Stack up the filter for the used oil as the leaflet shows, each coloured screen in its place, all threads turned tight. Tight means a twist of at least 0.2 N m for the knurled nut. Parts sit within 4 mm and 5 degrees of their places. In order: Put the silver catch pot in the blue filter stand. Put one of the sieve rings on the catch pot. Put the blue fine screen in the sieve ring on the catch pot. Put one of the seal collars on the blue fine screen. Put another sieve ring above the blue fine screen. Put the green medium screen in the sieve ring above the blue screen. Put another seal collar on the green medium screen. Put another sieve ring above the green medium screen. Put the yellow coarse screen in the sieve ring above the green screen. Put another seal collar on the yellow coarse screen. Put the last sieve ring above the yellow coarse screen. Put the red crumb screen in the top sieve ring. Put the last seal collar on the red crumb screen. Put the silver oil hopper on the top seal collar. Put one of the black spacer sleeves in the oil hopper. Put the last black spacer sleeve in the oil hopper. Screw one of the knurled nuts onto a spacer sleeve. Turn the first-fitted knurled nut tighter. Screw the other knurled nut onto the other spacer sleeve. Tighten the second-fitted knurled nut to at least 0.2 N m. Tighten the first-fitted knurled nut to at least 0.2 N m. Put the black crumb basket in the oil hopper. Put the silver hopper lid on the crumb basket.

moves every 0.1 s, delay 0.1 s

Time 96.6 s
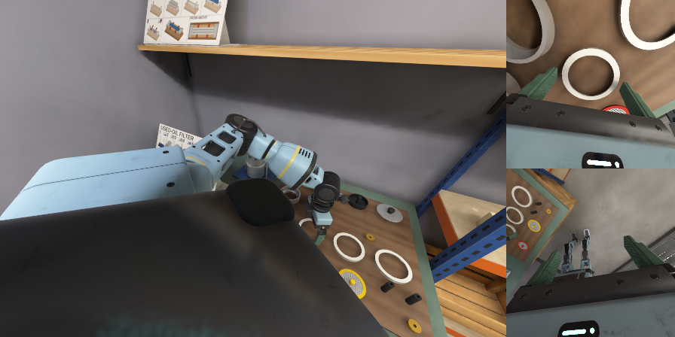C538 R614532212500600500544500410110e589505146 L554645343500600500499500400110e487558363 E564538

hold
hold
L500500501500500500482
hold
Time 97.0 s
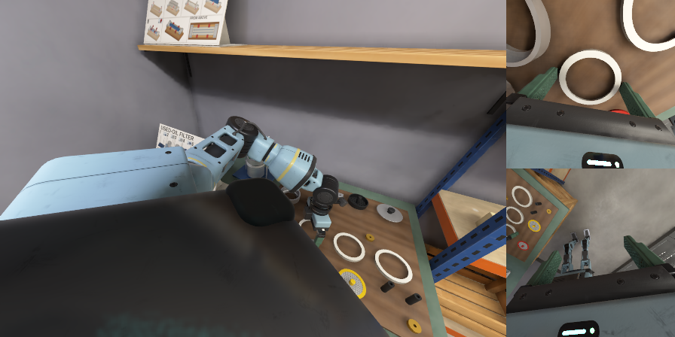C538 R614532212500600500544500410110e589505146 L554647343500600500499500400110e488560363 E564538

hold
hold
L500498500
L500489500500500500492e499492501
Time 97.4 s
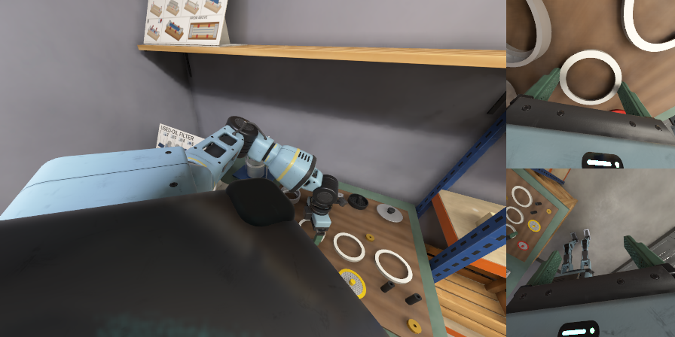C538 R614532212500600500544500410110e589505146 L554647343500600500499500400099e487560363 E564538

L498478502e494487503
L490469511e482485505
L480466521500501500500e470485507
L473470529500502500500
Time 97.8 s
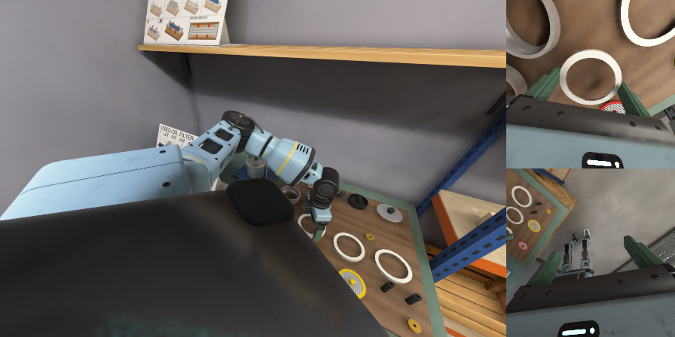C538 R614532212500600500544500410110e589506146 L552639345500600500499500400099e483555365 E564538

L467478534500502501500
L467480537500502500500
L467481537500502500500
L466481538500502501500
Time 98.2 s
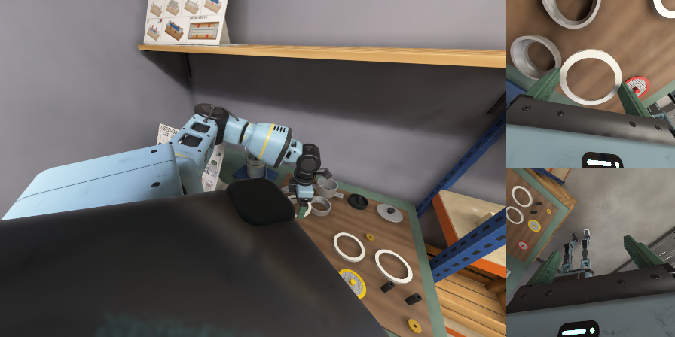C538 R614532212500600500544500410110e589505145 L539627359501600500496500400099e465551366 E564538

L467481537501503501500
L467481537
L467481537500502500500
L466481538500502500500
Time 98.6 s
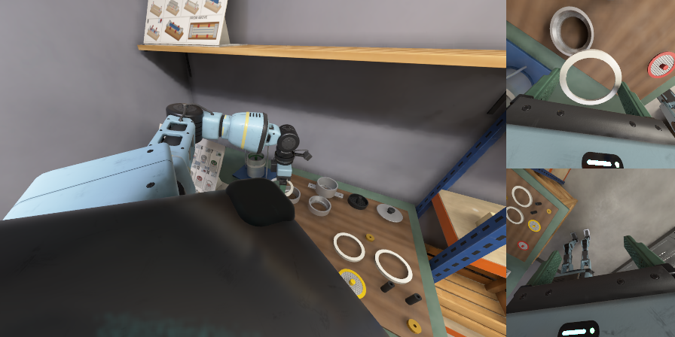C538 R614532212500600500544500410110e589505146 L526620373500600500493500400099e449550365 E564538

L467481537501502500500
L467481537501502500500
L466481538500502501500
L467481538500502501500
